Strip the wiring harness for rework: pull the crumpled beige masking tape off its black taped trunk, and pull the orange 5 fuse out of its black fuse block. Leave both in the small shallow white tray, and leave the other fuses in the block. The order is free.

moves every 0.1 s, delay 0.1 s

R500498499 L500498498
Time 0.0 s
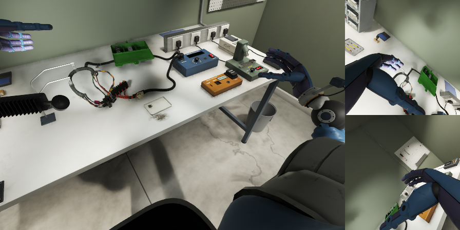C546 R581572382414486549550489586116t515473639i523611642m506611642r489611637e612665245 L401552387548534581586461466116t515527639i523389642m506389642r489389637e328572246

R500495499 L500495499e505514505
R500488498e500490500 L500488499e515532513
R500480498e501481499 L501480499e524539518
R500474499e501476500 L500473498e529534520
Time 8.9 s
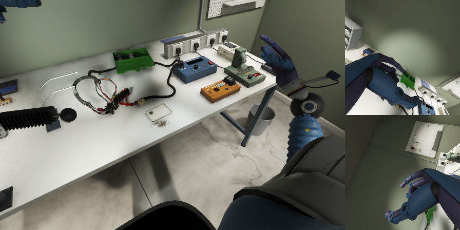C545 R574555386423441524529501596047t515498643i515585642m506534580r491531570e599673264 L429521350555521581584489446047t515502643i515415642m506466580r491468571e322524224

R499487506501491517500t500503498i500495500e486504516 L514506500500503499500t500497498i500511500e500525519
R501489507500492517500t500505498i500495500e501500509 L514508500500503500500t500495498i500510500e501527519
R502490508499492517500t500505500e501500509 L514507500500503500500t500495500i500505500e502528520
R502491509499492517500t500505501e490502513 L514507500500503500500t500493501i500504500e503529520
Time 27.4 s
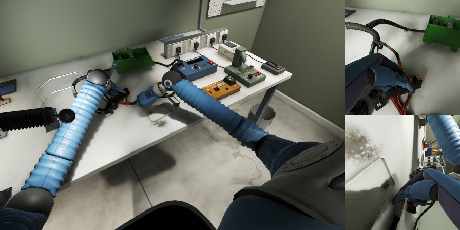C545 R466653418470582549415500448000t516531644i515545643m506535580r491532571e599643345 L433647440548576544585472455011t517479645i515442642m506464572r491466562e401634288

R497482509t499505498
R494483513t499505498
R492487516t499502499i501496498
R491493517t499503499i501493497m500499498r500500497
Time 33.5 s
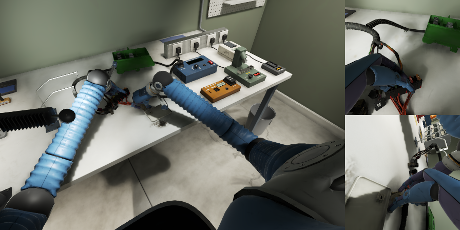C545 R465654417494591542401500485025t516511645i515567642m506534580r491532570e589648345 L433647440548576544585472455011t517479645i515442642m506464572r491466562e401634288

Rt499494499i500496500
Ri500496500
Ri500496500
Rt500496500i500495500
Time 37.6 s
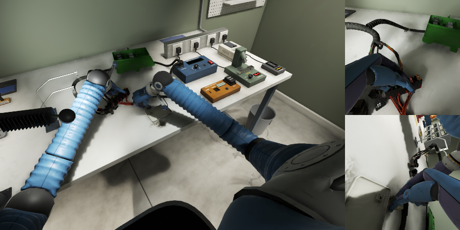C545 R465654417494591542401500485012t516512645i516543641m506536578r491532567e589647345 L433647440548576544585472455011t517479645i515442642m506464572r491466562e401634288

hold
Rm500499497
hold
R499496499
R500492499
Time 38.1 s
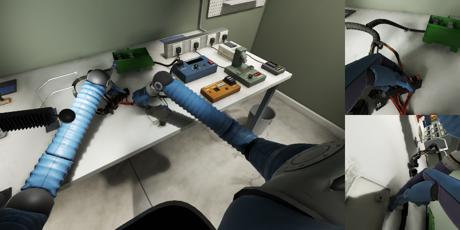C545 R465654417494591542401500485011t516513645i516543642m506536576r491533564e589647345 L433647440548576544585472455011t517479645i515442642m506464572r491466562e401634288

R501487498
R503483498
R508481496
R515482494
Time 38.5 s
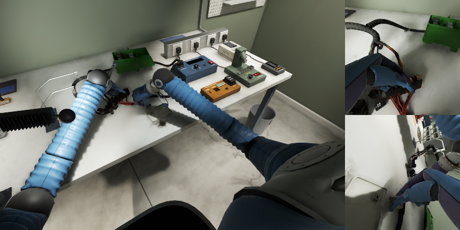C545 R466650417494591542401500485011t516514645i516543641m506536576r491533564e590646346 L433647440549576544585472455011t517479645i515442642m506464572r491466562e401634288

R525487491
R532492489
R534499488e533497485
R531504489e531498483
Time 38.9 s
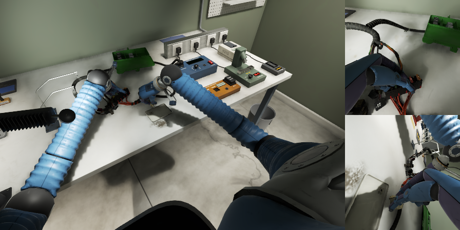C545 R474645415494591542401500485011t516514645i516543641m506536576r491533564e600643345 L433647440549576544585472455011t517479645i515442642m506464572r491466562e401634288

R524511491e525500483
R516514494
R507513496
R502510498
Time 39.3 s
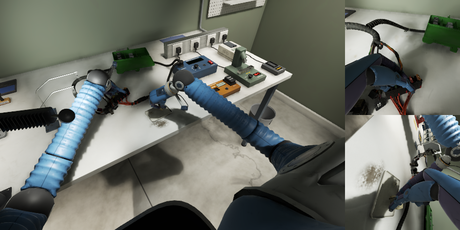C545 R486649411493591542401500485011t516514645i516543641m506536576r491533564e610643338 L433647440549576544585472455011t517479645i515443642m506464572r491466562e401634289

R499506499
R499503498
R500501498
hold
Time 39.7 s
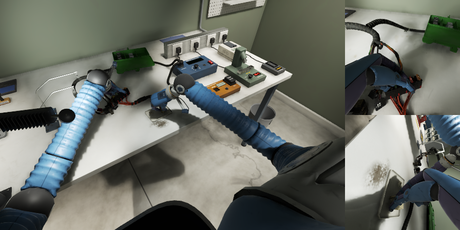C545 R487653410494591542401500485011t515514645i516543641m506536576r491533564e611643336 L433647440549576544585472455011t517479645i515442642m506464572r491466562e401634289

hold
hold
Rt500501500i500499500
Rt500499500i500500501m500500499
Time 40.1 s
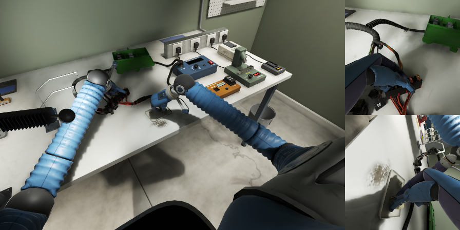C545 R487653410494591542401500485010t515514645i516543641m506536576r491533564e611643336 L433647440549576544585472455011t517479645i515442642m506464572r491466562e401634289

Ri500501500m500500499
Rt500499500m500500499
Rt500499500i500502499m500499500
Rt500498500m500499500
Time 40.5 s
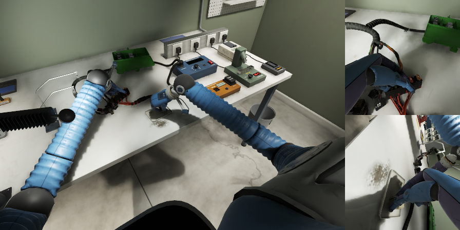C545 R487653410494591542401500485012t515513644i516544642m506536576r491533564e611643336 L433647440548576544585472455011t517479645i515442642m506464572r491466562e401634289

Rt500494499i500507500
Rt500489499i500516501m500499502r500499503
Rt499485497i499526500r500499504
Rt499486497i500529499r500499505
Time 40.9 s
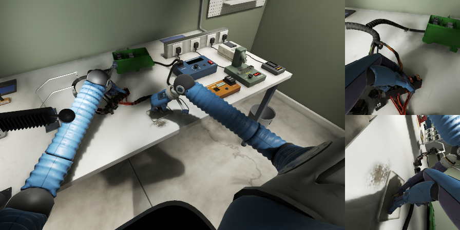C545 R487653410494591542401500485020t516508644i516550641m506535577r491533565e611643336 L433647440549576544585472455011t517479645i515442642m506464572r491466562e401634289

Rt499492498i500525498m500499502
Rt500505501i500506501r500500502
Rt500511502i499503502
Rt500512502i499502502
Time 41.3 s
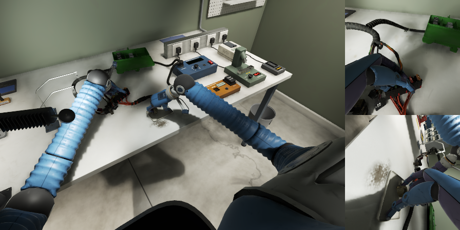C545 R487653410494591542401500485042t515499643i515579641m506534580r491532570e611643336 L433647440549576544585472455011t517479645i515442642m506464572r491466562e401634289

Rt500507501i500500501
Rt500501500i501495499m501500499r500500499
Rt500499500m501500497r500500496
Rt500501500i501493499m500500496
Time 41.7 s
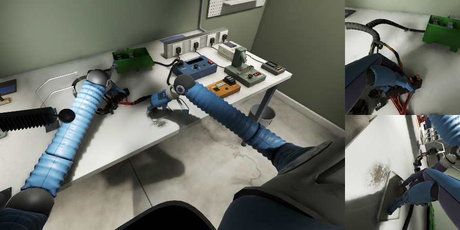C545 R487653410494591542401500485034t515506644i515577642m506535579r491532570e611643336 L433647440548576544585472455011t517479645i515443642m506464572r491466562e401634289

Rt500502500i500496500m500500496r500500496
Rm500500496r500501497
Rt499503501i499497500m500500497
Rt500504501i500497500
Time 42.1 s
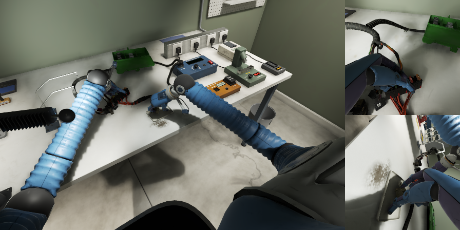C545 R487653410494591542401500485031t516507644i516572641m506536575r491532565e611643336 L433647440549576544585472455011t517479645i515442642m506464572r491466562e401634289

Rt499504501i500497500m500499498
Rt500503500
Rt500503500i500498500
Rt500503500
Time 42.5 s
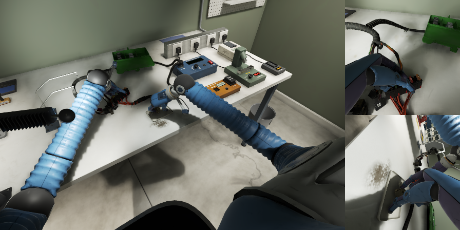C545 R487653410494591542401500485027t515510644i515569641m506535574r491533564e611643336 L433647440549576544585472455011t517479645i515442642m506464572r491466562e401634289

R499496499t500504500i500498500
R499491499t500502500i500503501m500500503r500499506
R503487499t499501500i499504501
R511486500t499500500i499505501
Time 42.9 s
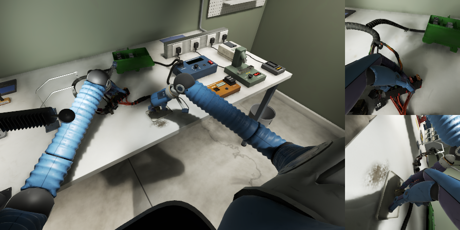C545 R487651410494591542401500485025t516512644i515569642m506536575r491532567e611643337 L433647440549576544585472455011t517479645i515443642m506464572r491466562e401634289

R519488501m500500503
R525492502e520491493
R523496502e518493492
R517498501e513495494
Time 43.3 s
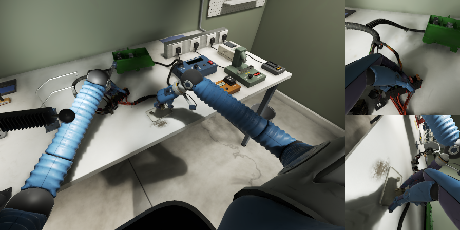C545 R496648412493591542401500485028t516511644i514572643m506536577r491532570e617639336 L433647440548576544585472455011t517479645i515442642m506464572r491466562e401634288

R509498500
Ri501499500
hold
Ri501499499
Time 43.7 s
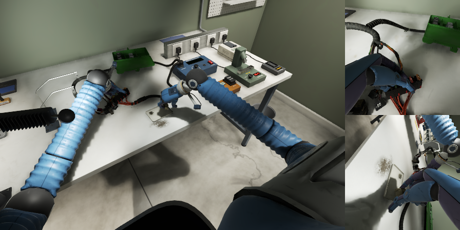C545 R499648412494591542401500485028t516511644i515572643m506536577r491532570e621638334 L433647440549576544585472455011t517479645i515443642m506464572r491466562e401634288

Ri500499499
Rt499499500i500501500m500499502
Rt500498501i501507501m500499509
Rt500483500i503520503m499509538
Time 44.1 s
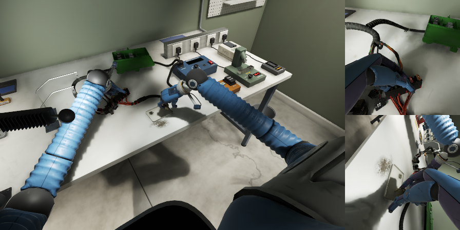C545 R499648412494591542401500485027t515511644i515571642m506536577r491532570e621638334 L433647440548576544585472455011t517479645i515443642m506464572r491466562e401634288

Rt499468496i504524502m498541559
R500498499t500470495i504521500m500565551
Rt500482496i503512499m501563526
Rt501493498i503509499m502538506
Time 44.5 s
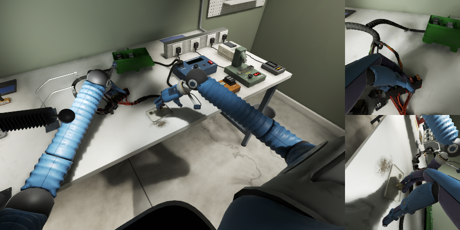C545 R499648412494591542401500485095t515481641i520599644m505583640r491532570e621638334 L433647440549576544585472455011t517479645i515443642m506464572r491466562e401634288

Rt500494498i503511498m502520500
Ri503511498m503513499
Ri502510498m503509499
Ri501506498m502506499
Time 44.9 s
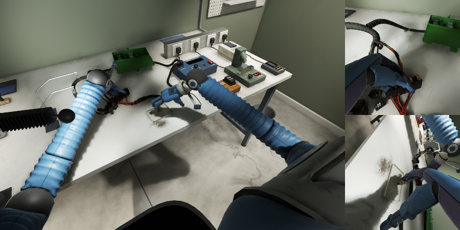C545 R499648412494591542401500485116t515474639i525613642m506614642r491532570e621638334 L433647440548576544585472455011t517479645i515443642m506464572r491466562e401634288

Ri500503499m500501500
Ri499500500m499496501
Ri498494502m499494501
Ri497494502m498482500
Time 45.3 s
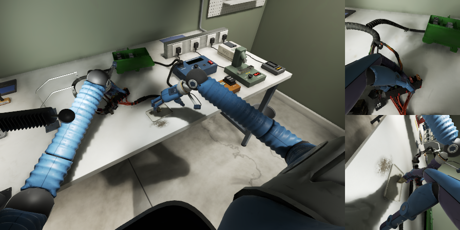C545 R499648412494591542401500485116t515473639i525616641m507615642r491532570e621638334 L433647440549576544585472455011t517479645i515443642m506464572r491466562e401634288

Ri495496501m498455491
Ri493499500m499434465
Ri493500500m501440443
Rm502468455
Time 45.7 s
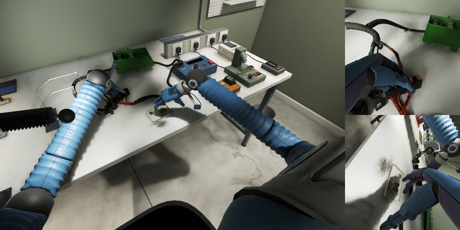C545 R499648412494591542401500485094t515473639i518611642m504554621r491532570e621638334 L433647440549576544585472455011t517479645i515443642m506464572r491466562e401634288

Rm501490474
Rm500498491
hold
R498494500t500502501i500497500 Lt498487500i501512495
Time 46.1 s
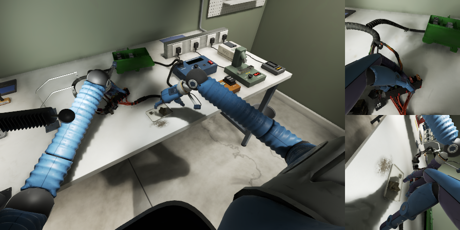C545 R499648412494591542401500485084t515473639i515611642m506534582r491532570e621638334 L433647440549576544585472455011t517479645i515443642m506464572r491466562e401634288

R494481503t500505502i500494500 Lt499470498i503526488m501501499
R489471507498502500500t500508502i500491500 Lt501452493i506539477m501500498r500500499
R482468512493505499500t500510502i500490500 Lt502447490i508542473m500500496r500499498
R477472516490508498500t500510502i500489500 Lt502448489i508544472r500499497
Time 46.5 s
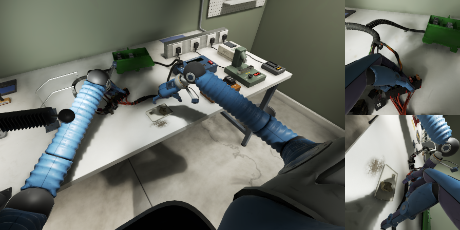C545 R496640414495592539401500487074t515480641i515603642m506534581r491532570e618636339 L433647440548576544585472455006t516475645i514443642m507464572r491466561e401634289

R473476519489509498500t499508502i500489500 Li508544473m500500496
R472481520489509498500t500510500i500489500e454499530 Lt501455490i508547472r499499498
R471483520490508499500i500489500e453499527 Lt500459491m501500497
R471486520490508499500t500505499i500489500e455497524
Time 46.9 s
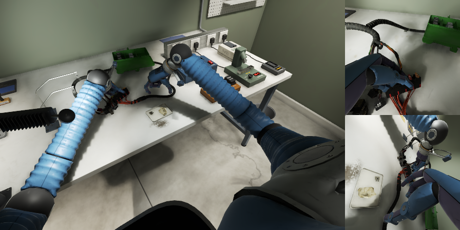C545 R485632422502597524400502499054t515492643i515589642m506534581r491532570e601634353 L433647440548576544585472455003t517468645i514438642m506463569r491464558e401634288

R470488520491508498500t500504500i500489500
R469490521491508498500t500507499i500489500
R469492520491508499500t500509499i500489500
R469493520490508499500t500507501i500489500
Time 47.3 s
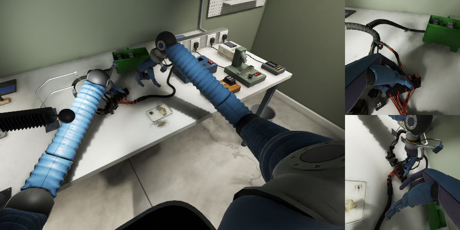C545 R472628431506599509401505511042t515497643i515575642m506534581r491532570e582632363 L433647440548576544585472455003t517468645i514438642m507463568r490464558e401634288

R468495520490508499500t500508501i500494500
R468497521491508498500t500510501i500494500
R468500520490509498500t500511501i500497500
R468502519489510498500t499512501
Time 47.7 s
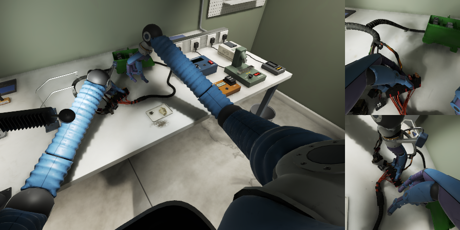C545 R459627439509599492403510521028t516507644i515566642m506535581r491532570e563627370 L433647440548576544585472455003t517468645i514438642m507463568r490464558e401634288

R468505518488510498500t499502500i500497499m500499499 Lt498459491i508549471
R469507517488510498500t499500500i500499500m500499500
R472509516488511498500t499502500 L500500498
R476511513488511498500t499505500i500501500 L500501498
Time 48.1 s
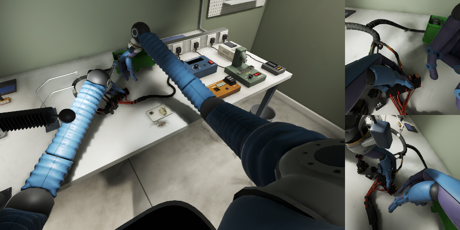C545 R446630446509595472407519533023t516511644i515564642m506535580r491532570e546621375 L433647440548576544585472455003t517468645i514438642m507463568r490464558e402634288

R480513510487511498500 L500502499
R484514507487511498500t499505500 L500503499
R488515504488511498500t499502500i500498499m501499500
R493515502490509499500t499500500i499500500 L500504498
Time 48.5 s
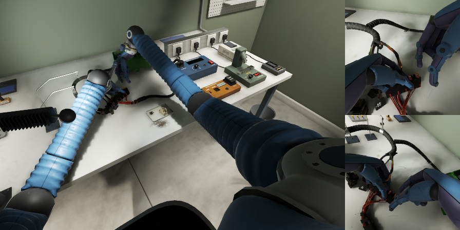C545 R439635450507588454413528541019t516515644i515564642m506535581r491532570e532616376 L434647440548576544585472455003t517468645i514438642m507463568r490464558e402635288

R497513500495505499500t499500500i500501500
R499510498t499505501i500497500m500499498r500500499
R499505497m500500496r500500497
Rt499505500r500500496
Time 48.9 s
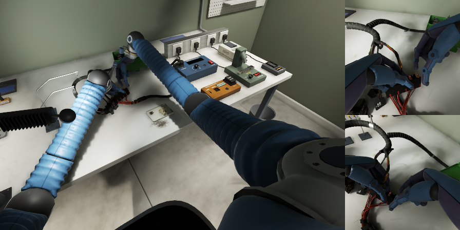C545 R437642450504584445418534546017t516517645i515563642m506535580r491532570e529616376 L434647440548576544585472455003t517468645i514438642m507463568r490464558e402635288

Rt498497499i500503500m500499500r500499500
Rt498499499m500499502r500499503
R499500500499500499500m500499501r500500504
R495504502496500494500m500499501
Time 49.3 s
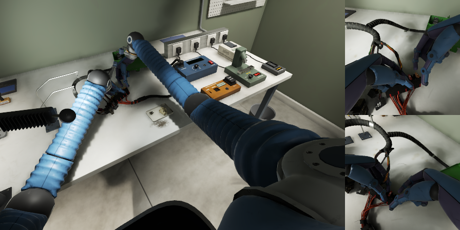C545 R436642450504584445418534546019t516516644i515564642m506535580r491531569e529616376 L434647440548576544585472455003t517468645i514438642m507463568r490464558e402635288

R493507502493499489500t499502500 Lt497459490
R495507500494499490500
R500505498497500493500 L499504499
R503504497499500497500
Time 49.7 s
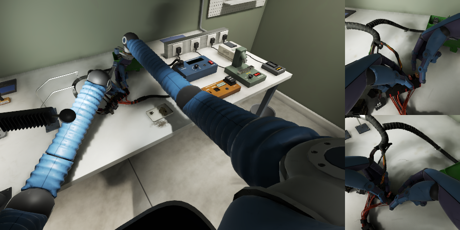C545 R435645450514578439422547542018t516517644i515565642m506535580r491532571e521608378 L434647440548576544585472455003t517469645i514438642m507463568r490464558e402635288

R503502497 L501504498
hold
hold
R498498498t499501500
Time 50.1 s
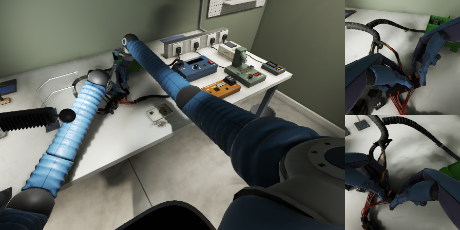C545 R436646450516577438423549541018t516517644i515565642m506535580r491532571e521608378 L433647440548576544585472455003t517469645i514438642m507463568r490464558e402635288

R498498497t499504500i500497500
Rt499505500i500496500 L500504498
hold
Rt499505500i500496500
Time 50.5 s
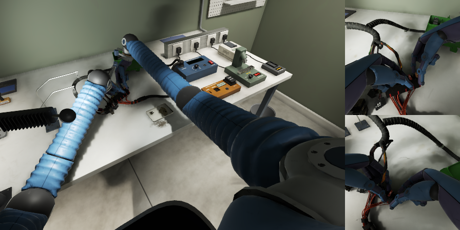C545 R436646449516577438423549541015t516519644i515562642m506536580r491532571e521609377 L434647440548576544585472455003t517469645i514438642m507463568r490464558e402635288

Rt499505500i500496500
Rt499505500i500496500
Rt499505500i500496500 Lt496459491
Rt499500500i500496500
Rt499501500i500499500
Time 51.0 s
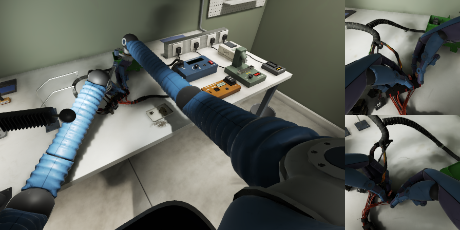C545 R436646449516577438423549541009t516522645i515558642m506535580r491532571e521609377 L434647440548576544585472455003t517469645i514438642m507463568r490464558e402635288

Rt499505500i500496498m501499499r500500498
Rt499509500i500493497m501500496r500500496
hold
Rt499508500i501493498m500500496r500500496 L500507498
